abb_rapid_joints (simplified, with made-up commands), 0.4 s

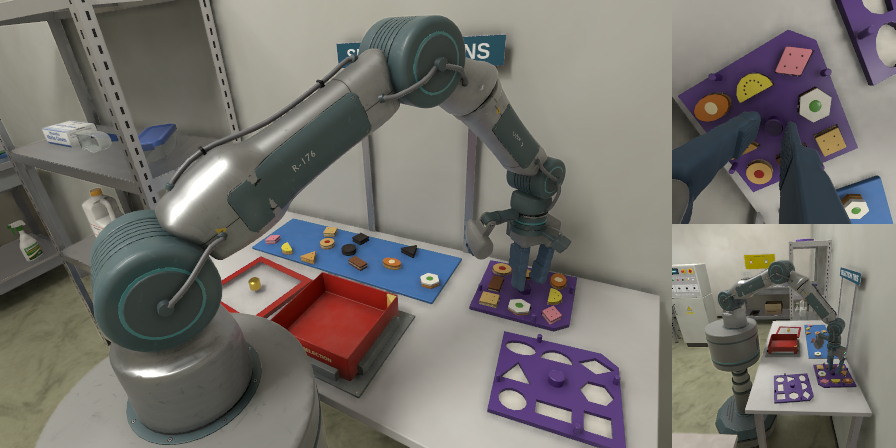R joints 38 60 76 0 44 -74, 550 -409 38, 0 1 -100, -58 81 1, 31. Torso joints 231. Base. Camera -234 -356 611, 80 37 -48, 36 -93 -11
MoveAbsJ [38.3,59.8,76.1,0.4,44.3,-74.4], v10, fine, tool0;
g_MoveTo 30.8;
Set_torso [231.3];
Set_base [0.0,0.0,0.0];

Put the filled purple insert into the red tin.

MoveAbsJ [38.2,61.0,76.2,0.2,42.5,-74.2], v40, fine, tool0;
